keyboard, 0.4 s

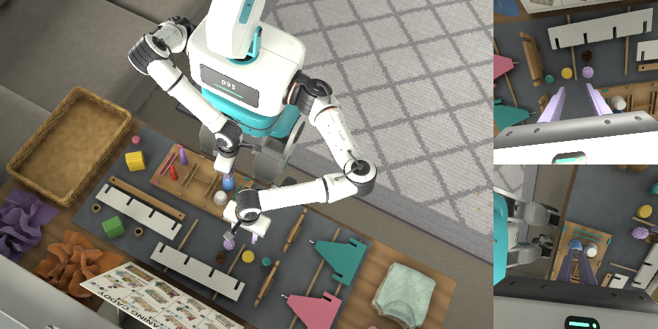R -17 1452 695, 0 100 0, -32 0 -95, 14. L 38 1454 486, 0 100 0, -89 0 46, 53. Base. Camera 1583, 3 89 45, 100 -3 0

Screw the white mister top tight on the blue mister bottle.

R> r4 q7 z14
